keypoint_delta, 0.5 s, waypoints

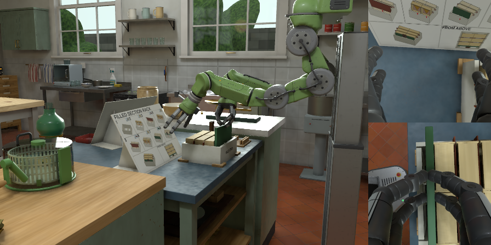R 194 334 1757, -23 86 -46, -89 1 45, 0, tips 18 -8 146, 18 5 146, -18 13 147, -18 -11 147. L -37 316 1612, -52 82 23, 41 0 91, 126, tips 18 71 147, 18 -71 146, -18 -74 146, -18 74 147. Base. Camera 520, 0 18 98, 100 0 0

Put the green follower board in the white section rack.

R501539487500507513500506513t500503499i500496498m500493498r500507498 L500500500i500500500m500500500r500501500 B500500500
